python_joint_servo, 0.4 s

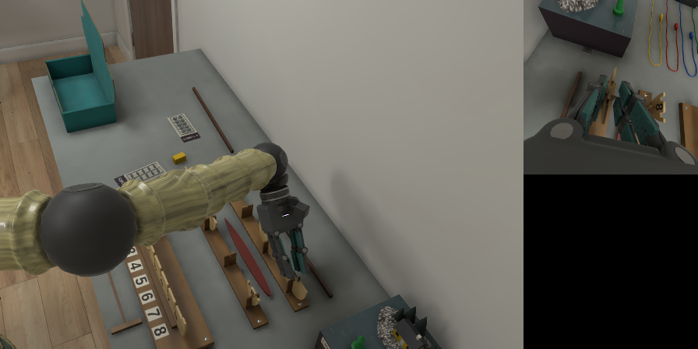R joints 109 41 45 76 80 90 132, 852 -550 85, -11 -66 -74, -98 17 -1, 22. Torso joints 584. Camera 374 -966 948, 47 55 -69, 80 -59 8
arm.servo_j([1.902, 0.715, 0.780, 1.333, 1.395, 1.568, 2.312])
arm.gripper.move(0.022)
torso.move(0.584)

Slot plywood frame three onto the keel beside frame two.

arm.servo_j([1.901, 0.715, 0.780, 1.336, 1.392, 1.564, 2.316])
